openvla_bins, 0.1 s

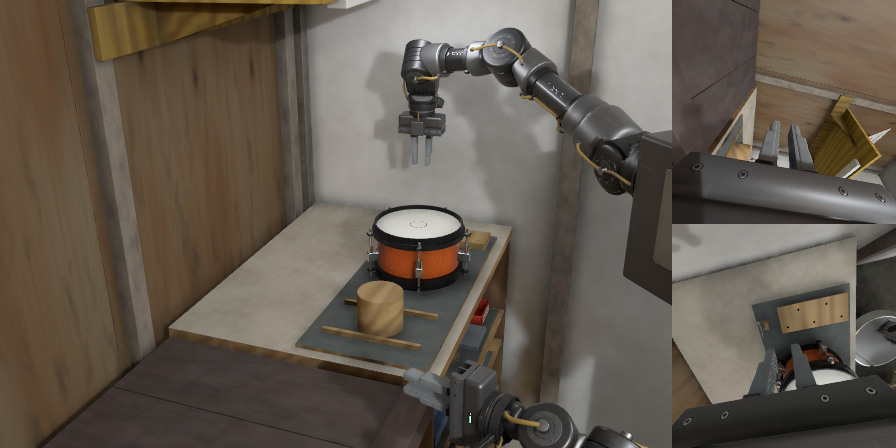R 219 -165 1892, 3 92 40, 93 13 -35, 22. L 112 229 1064, -78 -21 60, -5 -92 -38, 14. Camera 821, -3 -92 -39

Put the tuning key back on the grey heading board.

130 128 128 128 128 128 50 128 128 128 128 128 128 31
